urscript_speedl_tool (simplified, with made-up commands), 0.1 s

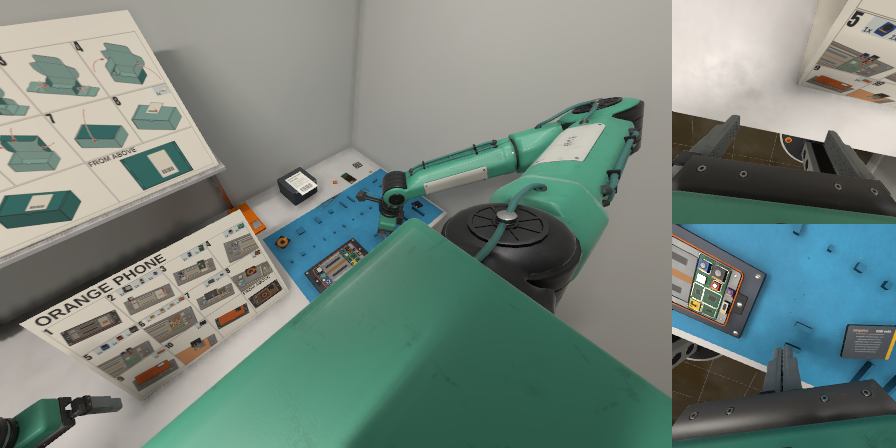R 159 627 429, 0 100 0, 22 0 98, 0. L -456 535 -63, 0 100 0, 73 0 68, 110. Base. Head -42 53. Camera 689, 0 80 60, 100 0 0

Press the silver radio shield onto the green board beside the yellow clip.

right: speedl(in_tool([0.173, -0.137, -0.003, -0.03, 0.00, -1.40]), a=5)
right: rq_move(255)
left: speedl(in_tool([0.000, 0.000, 0.000, 0.00, 0.00, 0.00]), a=5)
left: rq_move(0)
set_base([0.000, 0.000, 0.00])
set_head([0.00, 0.00])
